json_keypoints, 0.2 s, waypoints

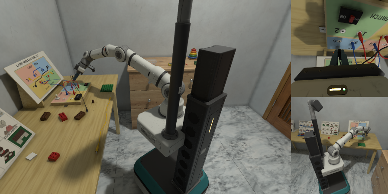R 795 379 84, 19 62 -77, -96 29 0, 9. Base. Camera -446 601 567, 68 -53 -51, -61 -79 0
{"arm": {"points": [772.6, 305.2, 175.8, 809.0, 374.8, 83.9, 781.1, 383.4, 83.9]}, "base": [0.0, 0.0, 0.000]}

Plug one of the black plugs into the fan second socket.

{"arm": {"points": [772.7, 308.8, 168.3, 804.8, 379.8, 76.5, 785.5, 385.7, 76.5]}, "base": [-0.1, 0.0, 0.000]}
